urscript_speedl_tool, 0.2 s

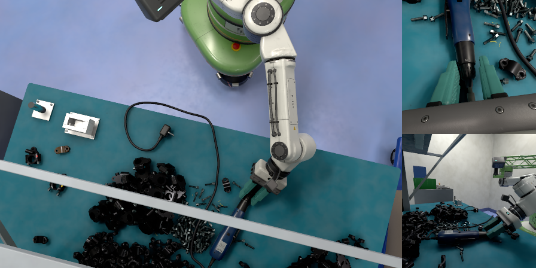R 125 988 -45, -52 60 -60, -83 -21 51, 32. Camera 1768, -2 99 15, 100 2 0

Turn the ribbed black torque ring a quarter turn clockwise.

speedl(in_tool([0.001, -0.004, -0.001, 0.00, 0.00, 0.00]), a=5)
rq_move(169)
